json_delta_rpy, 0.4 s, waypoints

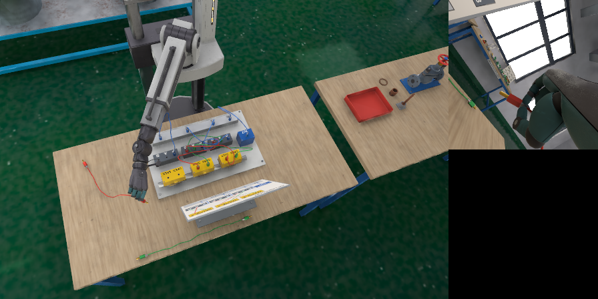R 692 -409 984, 54 -51 -67, 79 4 61, 0, tips 18 38 104, 19 58 104, 7 33 72, -8 29 65, -17 31 57. Base. Camera 1123 -292 2276, -37 23 -90, 36 93 9

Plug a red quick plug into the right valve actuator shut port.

{"arm": {"position": {"x": -0.4, "y": 1.3, "z": 0.9}, "rotation": {"roll": 0.1, "pitch": -0.1, "yaw": -0.4}, "thumb": {"thumb_x": 0.0, "thumb_y": 5.2, "thumb_z": -3.4}, "index": {"index_x": 0.2, "index_y": -3.0, "index_z": -1.4}, "middle": {"middle_x": 0.0, "middle_y": 0.1, "middle_z": 0.2}, "ring": {"ring_x": -0.6, "ring_y": 0.4, "ring_z": -1.8}, "little": {"little_x": 0.4, "little_y": -0.7, "little_z": 0.5}}, "base": {"forward": -40.1, "left": 33.2, "turn_left": 0.0}}
